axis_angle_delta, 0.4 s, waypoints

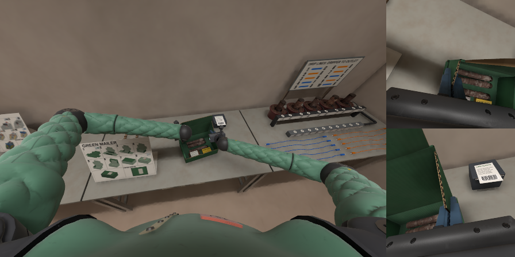R 756 -143 157, 85 24 -48, 26 -96 -1, 2. L 690 89 183, 49 18 -85, 35 -94 0, 2. Base. Head 0 50. Camera 143 -1 937, 64 0 -77, 0 -100 0

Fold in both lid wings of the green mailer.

right position: -2.3 -0.6 -2.7; rotation: 0.32 -0.94 -0.07 19.4; gripper: 0.1
left position: -3.1 -1.1 -2.6; rotation: 0.28 -0.96 0.06 19.7; gripper: 0.0
base: 0.0 0.0 0.0
head: 0.1 0.0
